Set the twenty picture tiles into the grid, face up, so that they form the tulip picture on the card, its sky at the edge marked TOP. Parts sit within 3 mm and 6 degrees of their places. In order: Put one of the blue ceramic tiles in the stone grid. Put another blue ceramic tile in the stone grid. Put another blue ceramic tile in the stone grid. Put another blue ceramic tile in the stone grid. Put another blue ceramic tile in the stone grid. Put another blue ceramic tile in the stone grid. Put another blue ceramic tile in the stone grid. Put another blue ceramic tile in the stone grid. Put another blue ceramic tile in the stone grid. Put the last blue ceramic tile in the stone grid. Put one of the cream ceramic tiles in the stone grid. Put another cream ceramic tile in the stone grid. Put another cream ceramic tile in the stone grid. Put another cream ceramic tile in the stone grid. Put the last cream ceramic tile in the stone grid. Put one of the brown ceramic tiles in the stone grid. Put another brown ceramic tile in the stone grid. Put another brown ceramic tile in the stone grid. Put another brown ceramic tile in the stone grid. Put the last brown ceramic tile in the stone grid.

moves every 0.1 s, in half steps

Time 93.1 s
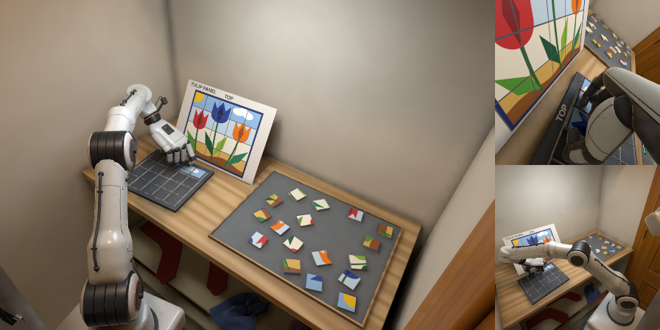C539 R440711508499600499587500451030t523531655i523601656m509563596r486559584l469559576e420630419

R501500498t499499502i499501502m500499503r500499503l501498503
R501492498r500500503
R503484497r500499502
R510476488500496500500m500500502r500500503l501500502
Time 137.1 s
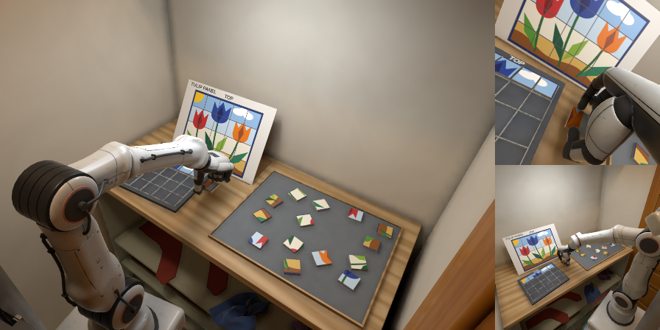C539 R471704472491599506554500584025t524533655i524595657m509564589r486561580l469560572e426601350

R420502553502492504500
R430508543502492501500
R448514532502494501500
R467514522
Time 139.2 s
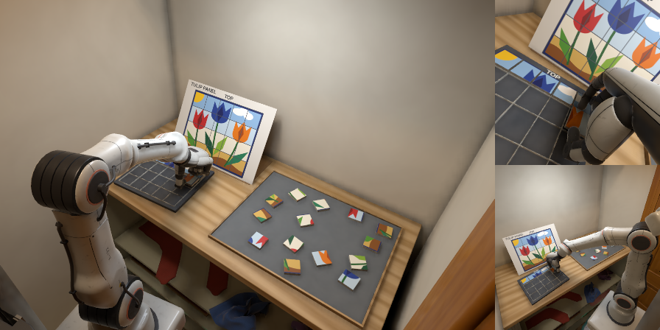C539 R454710484489599506547500588025t524533655i524595657m509564589r486561580l469560572e429601358

R500506500500500500500
hold
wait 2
Rt500504499i501496498
Rt500501500i500499500
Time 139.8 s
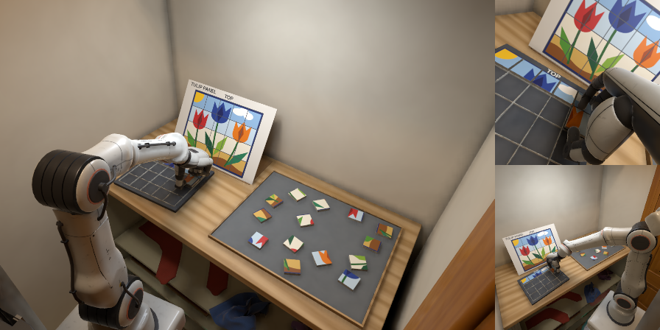C539 R454711484489599506547500588025t524533655i524595657m509564589r486561580l469560572e429601358

Rt500499500i500501500
Rt500498500i500502500
Rt500497500i500503500
Rt500499500i500504500m500498506r500500504l500499502
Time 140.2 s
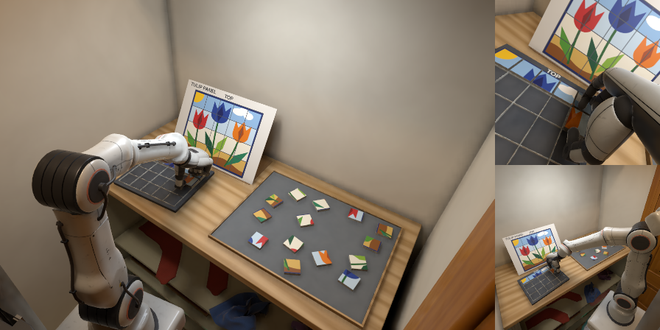C539 R454711484489599506547500588028t523531655i524597657m509564589r486561580l469560572e429601358

Rt500501500i499503500m500497510r500497508l501497507
Rm500498511r500498505l501498505
Rt500502500m500500509r500497507l501498507
Rm500501506r500498506l500500504
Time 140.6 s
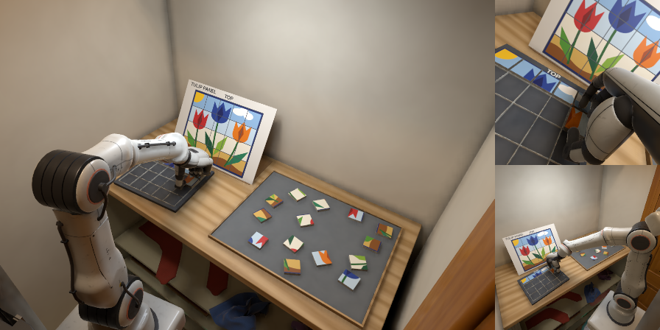C539 R454711484489599506547500588027t523532655i523600657m509561602r486559587l469557579e429601358

Rr500498506l500500504
Rr500500503l501500502
Rt500500499r500500502
R501498498t499498502i499502502l501499501
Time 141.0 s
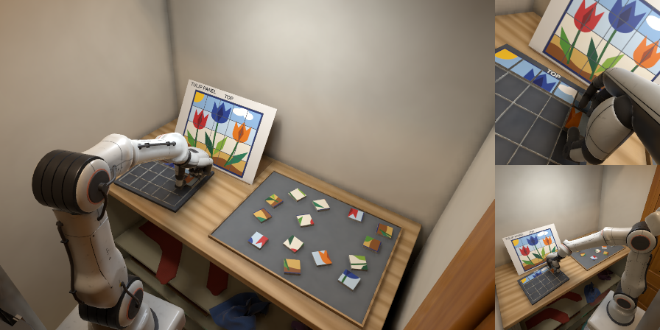C539 R454711484489599506547500588027t523533655i523600657m509562605r486557593l469557583e429601358

R501488498l500499501
R505480494m500500501l500499502
R516474487i500501500
R532478474
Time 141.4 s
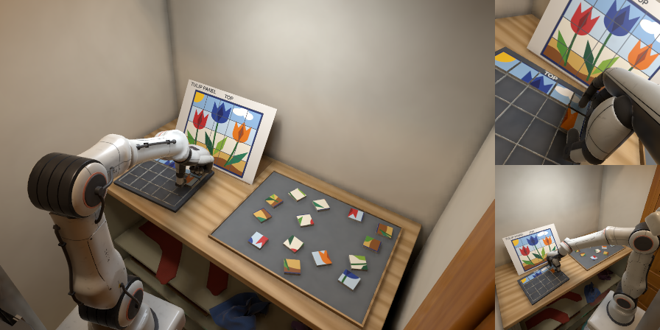C539 R456706483489599506548500588030t523531657i523602659m509562606r486557594l469555585e428601355

R548486464
R565496450
R577500442
R585502435498496499500
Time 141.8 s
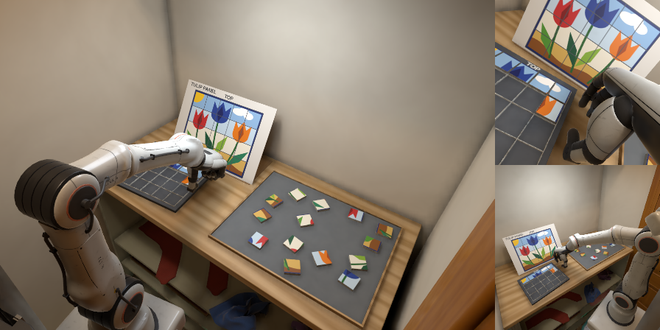C539 R469704473489599507547500588030t523531657i523603658m509562606r486557594l469555585e426601350

R585502435497492497500
R585504435497488497500
R585504435497482495500
R586502434497480495500
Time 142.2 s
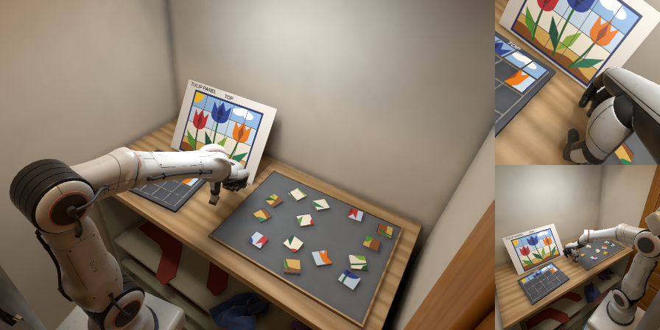C539 R488704459490599505539499592030t522531657i523603658m509562606r486557594l469555585e425601350

R585504435495482496500
R588504435495482496500
R586504434497480495500
R586504434497480495500
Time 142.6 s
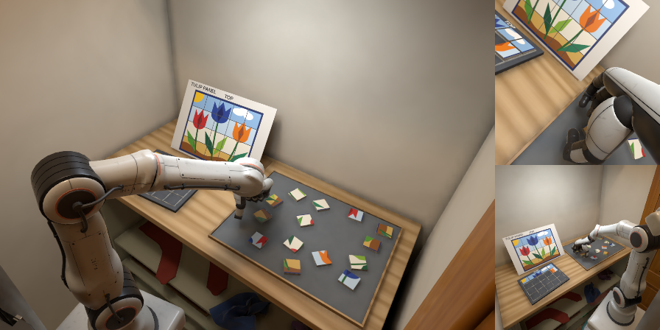C539 R504704446491600504527499596030t522531657i523603658m509562606r486557594l469555585e430601355

R586504434495480496500
R586504434495480496500
R586504434497480495500
R586504434495480496500
